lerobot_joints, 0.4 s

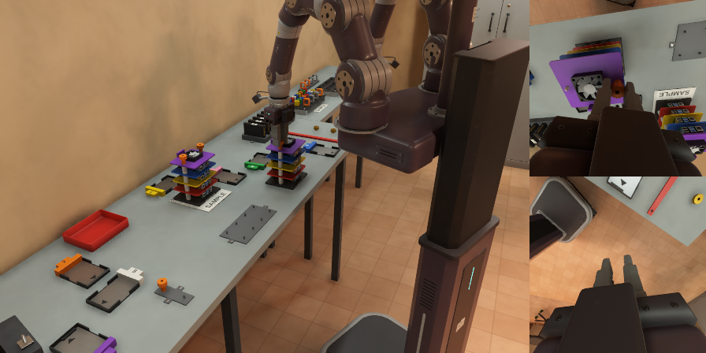R joints 18 20 34 102 0 24 -78, 391 -293 1067, 0 0 -100, 87 -50 0, 21. L joints -12 29 39 88 0 24 -166, 434 113 1019, 0 0 -100, -4 100 0, 23. Torso joints 887. Base. Camera -554 1022 1604, 67 -57 -47, -66 -75 -4
{"right_j1.pos": 17.6, "right_j2.pos": 20.0, "right_j3.pos": 34.1, "right_j4.pos": 101.9, "right_j5.pos": 0.2, "right_j6.pos": 23.9, "right_j7.pos": -78.0, "right_grip.pos": 22, "left_j1.pos": -11.5, "left_j2.pos": 29.1, "left_j3.pos": 39.0, "left_j4.pos": 87.8, "left_j5.pos": 0.1, "left_j6.pos": 24.0, "left_j7.pos": -166.0, "left_grip.pos": 25, "t1.pos": 887.2, "forward.pos": 0.0, "left.pos": 0.0, "turn_left.pos": 0.0}

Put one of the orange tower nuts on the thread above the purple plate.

{"right_j1.pos": 17.7, "right_j2.pos": 20.0, "right_j3.pos": 34.1, "right_j4.pos": 101.9, "right_j5.pos": 0.2, "right_j6.pos": 23.9, "right_j7.pos": -78.1, "right_grip.pos": 22, "left_j1.pos": -11.5, "left_j2.pos": 29.1, "left_j3.pos": 39.0, "left_j4.pos": 87.7, "left_j5.pos": 0.1, "left_j6.pos": 24.1, "left_j7.pos": -166.0, "left_grip.pos": 39, "t1.pos": 887.3, "forward.pos": 0.0, "left.pos": 0.1, "turn_left.pos": 0.0}
